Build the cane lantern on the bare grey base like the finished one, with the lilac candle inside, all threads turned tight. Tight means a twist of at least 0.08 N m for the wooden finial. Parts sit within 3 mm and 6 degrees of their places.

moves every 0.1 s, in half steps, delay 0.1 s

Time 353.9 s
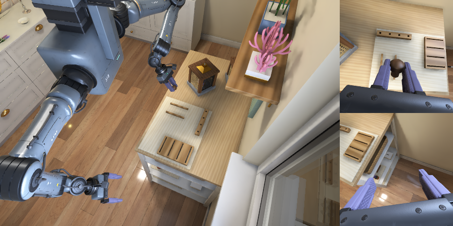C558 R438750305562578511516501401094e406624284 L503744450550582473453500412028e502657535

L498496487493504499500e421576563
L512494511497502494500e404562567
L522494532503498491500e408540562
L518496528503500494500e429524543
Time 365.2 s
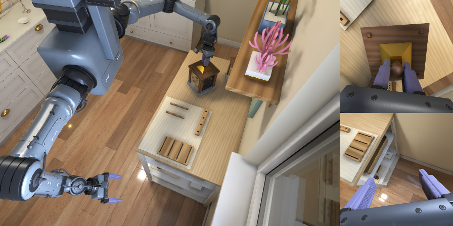C558 R438750305562578511516501401094e406624284 L555754514500600500471500596028e493664544

L500500500500582500500
L500500500500600500500
L500500500500604500500
L500500500500606500500e503486500
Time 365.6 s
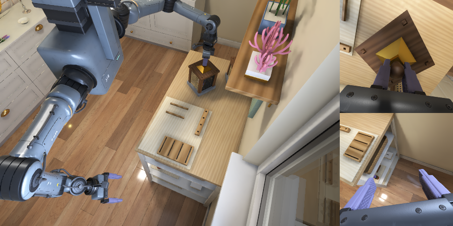C558 R438750305562578511516501401094e406624284 L555754514500600500532500595028e493663544

L500500500500606500500
L500500500500604500500
L500500500500604500500
L500500500500604500500
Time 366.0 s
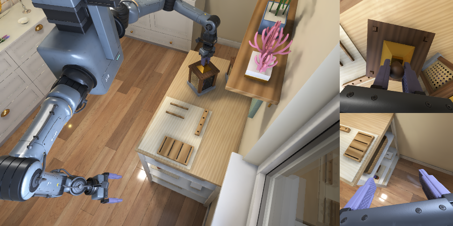C558 R438750305562578511516501401094e406624284 L555754514500600500590500544028e494661544

L500500500500604500500
L500500500500606500500e504488498
L500500500500606500500
L500500500500604500500
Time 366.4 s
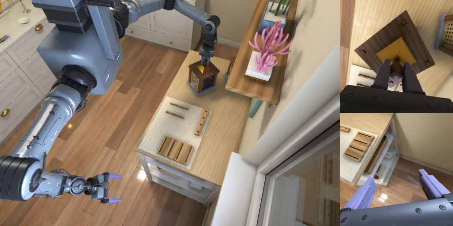C558 R438750305562578511516501401094e406624284 L555754514500600500594500466028e494659544

L500500500500604500500
L500500500500606500500e506482497
L501500499500606500500
L500500500500604500500
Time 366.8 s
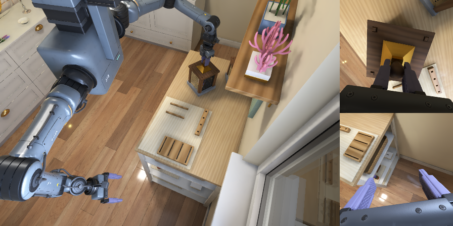C558 R438750305562578511516501401094e406624284 L555754514500600500542500409028e495657544

L500502500499604499500
L501500501499604499500
L500500500500604500500
L500500500500606500500
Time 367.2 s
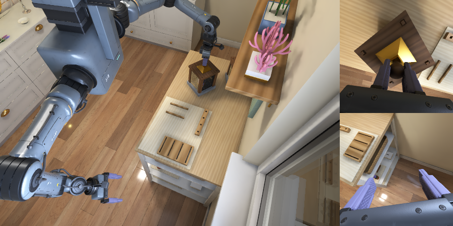C558 R438750305562578511516501401094e406624284 L555754514500600500465500406028e496654543

L500500500500606500500
L501500499500604500500e505482494
L501500499500604500500
L500500500500606500500
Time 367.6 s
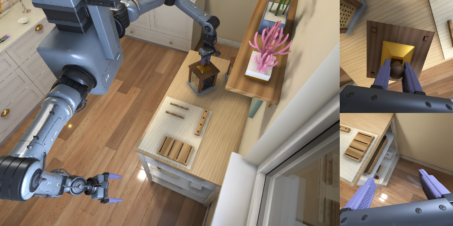C558 R438750305562578511516501401094e406624284 L555754514500600500409500460028e496652543

L500502500500598500500
L500500500500560500500
L500500500500520500500
hold
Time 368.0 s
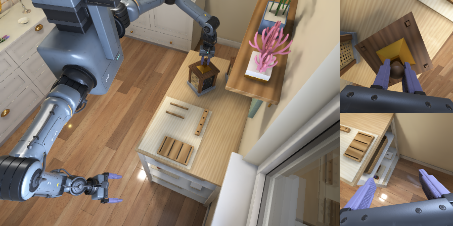C558 R438750305562578511516501401094e406624284 L555754514500600500401500515028e497650542

hold
hold
L500500500500500500510
L500500500500500500509
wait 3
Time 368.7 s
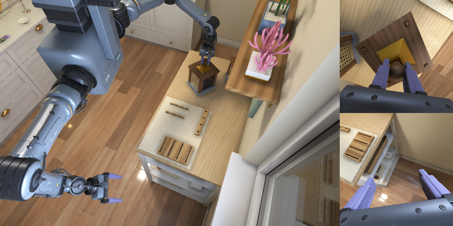C558 R438750305562578511516501401094e406624284 L555754514500600500401500515038e497650542

hold
L500500500500476500500
L500500500500434500500
L500502500500406500500
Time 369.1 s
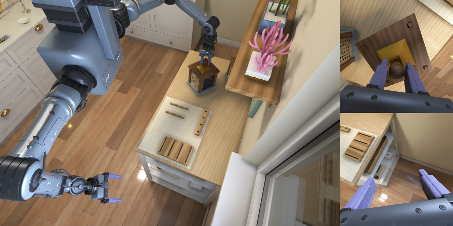C558 R438750305562578511516501401094e406624284 L555754514500600500400500501037e497650542

L500502500500398500500
L500500500500396500500e494506503
L500498500500394500500
L500500500500394500500
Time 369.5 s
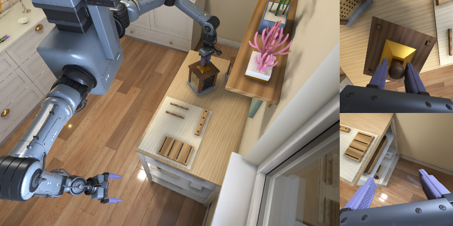C558 R438750305562578511516501401094e406624284 L555754514500600500428500431037e496652543

L500502500500396500500
L500500500500396500500
L500500500500394500500
L500500500500396500500
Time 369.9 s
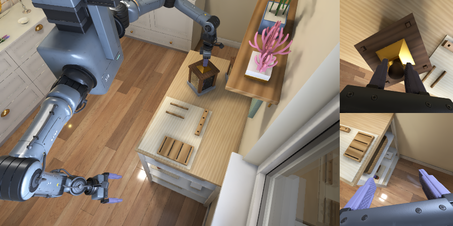C558 R438750305562578511516501401094e406624284 L555755514500600500499500400037e495655543

L500500500500396500500e499504501
L500500500500396500500
L500500500500396500500
L500500500500394500500
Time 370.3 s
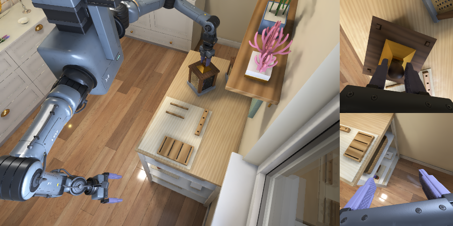C558 R438750305562578511516501401094e406624284 L555755514501600500570499429037e495657544

L500500500500394500500
L500500500500396500500
L500500500500396500500
L500500500499396501500e503506497
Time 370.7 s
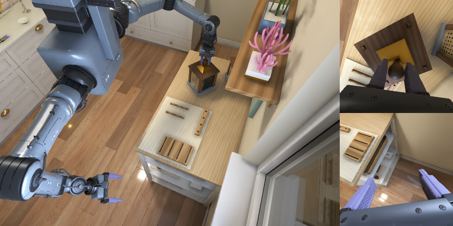C558 R438750305562578511516501401094e406624284 L555755514501600500600499501037e494660544

L500500500499396501500
L501500499500396500500
L500500500500394500500
L500500500500396500500
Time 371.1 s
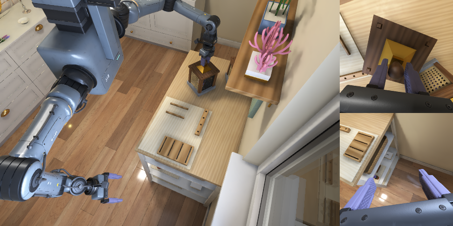C558 R438750305562578511516501401094e406624284 L555755514500600500569500572037e494662544

L500500500500396500500e500502500
L500500500500394500500
L500498500500394500500
L500500500500420500500
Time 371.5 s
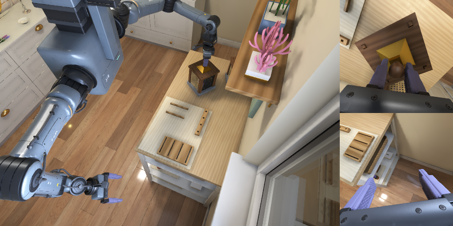C558 R438750305562578511516501401094e406624284 L555754514500600500497500600037e493663544

L500502500500462500500
L500500500
hold
L500500500500500500484
L500500500
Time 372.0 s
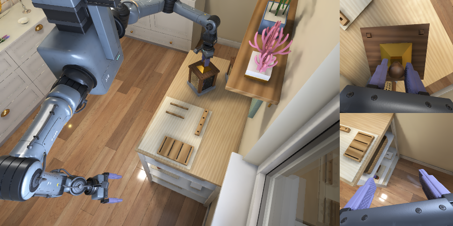C558 R438750305562578511516501401094e406624284 L555755514500600500470500596037e493664544

hold
hold
hold
hold
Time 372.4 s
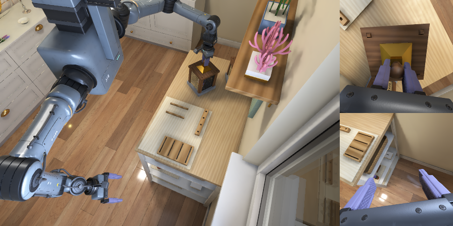C558 R438750305562578511516501401094e406624284 L555755514500600500470500595028e493665544

L500500500500524500492
L500500500500566500500
L500500500500596500500
L500500500500604500500
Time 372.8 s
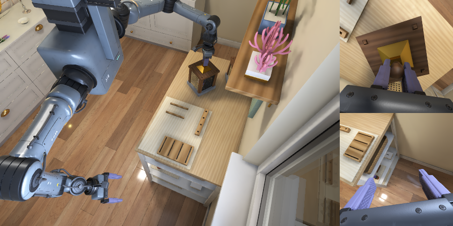C558 R438750305562578511516501401094e406624284 L555755514500600500503500600028e493664544

L500500500500604500500e501484501
L500500500500604500500
L500500500500606500500
L500500500500606500500
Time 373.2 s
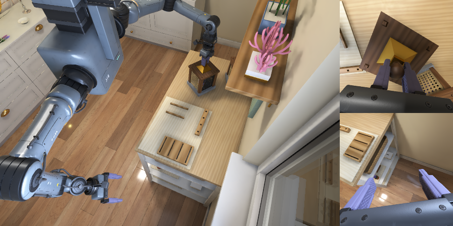C558 R438750305562578511516501401094e406624284 L555755514500600500573500568028e494662544

L500500500500604500500
L500500500500604500500
L500500500500606500500
L500500500500606500500e504484498
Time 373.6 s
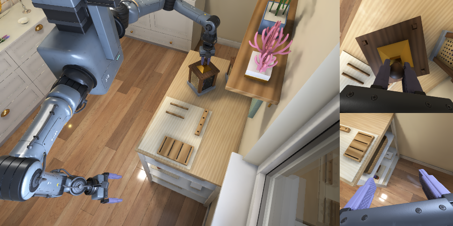C558 R438750305562578511516501401094e406624284 L555755514500600500600500496028e494660544

L500500500500604500500
L500500500501604499500
L500500500501604499500
L501500501500604500500
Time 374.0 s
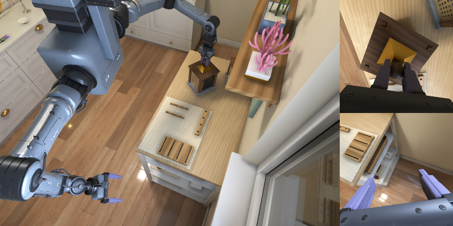C558 R438750305562578511516501401094e406624284 L555755514500600500567500426028e495658544

L503500500500606500500
L500500500500606500500e506486497
L500500500500604500500
L500500500500604500500
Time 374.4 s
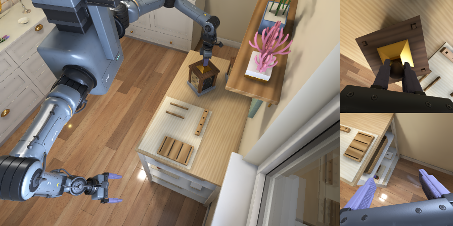C558 R438750305562578511516501401094e406624284 L555755514500600500493500400028e495655543

L500500500500604500500
L500500500500604500500
L500500500500604500500e507484496
L500500500500606500500
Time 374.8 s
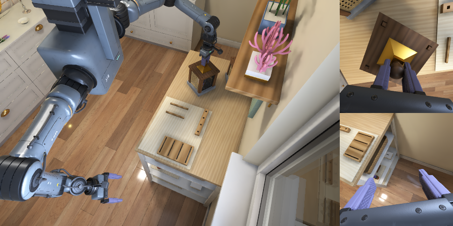C558 R438750305562578511516501401094e406624284 L555755514500600500425500434028e496653543

L501500499500606500500
L501500499500604500500
L500500500500580500500
L500500500500540500500
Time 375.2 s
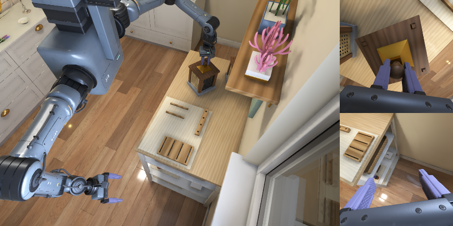C558 R438750305562578511516501401094e406624284 L555755514500600500400500506028e497650542

hold
hold
L500500500500500500510
L500500500500500500509
hold
